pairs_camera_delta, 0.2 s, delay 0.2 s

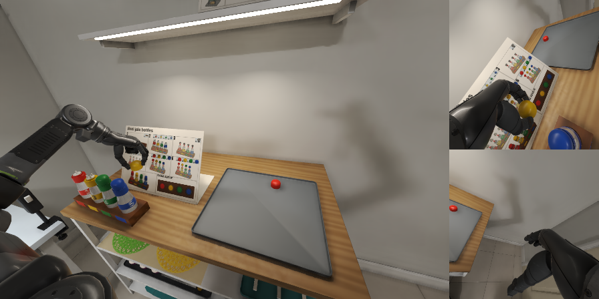R 382 12 137, 7 87 49, 63 -42 65, 96, tips 15 -12 123, 21 106 124, 4 106 125, -13 107 122, -28 104 102. L -333 53 605, 7 88 48, -82 32 -47, 33, tips 15 -23 124, 24 -70 125, 6 -71 125, -10 -42 56, -22 -42 51. Base. Camera 512, -7 -87 -49

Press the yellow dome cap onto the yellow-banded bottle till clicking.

R: position x=+0 y=+0 z=+0 thumb thumb_x=+0 thumb_y=+0 thumb_z=+0 | L: position x=-106 y=-20 z=-4 rotation rx=-0.9 ry=-12.7 rz=-6.9 grip=-15 thumb thumb_x=+3 thumb_y=-32 thumb_z=-11 index index_x=-2 index_y=+17 index_z=-5 middle middle_x=+0 middle_y=+16 middle_z=-6 ring ring_x=+0 ring_y=+0 ring_z=+0 little little_x=+1 little_y=+1 little_z=+1 | base forward=+0 left=+0 turn_left=+0.0
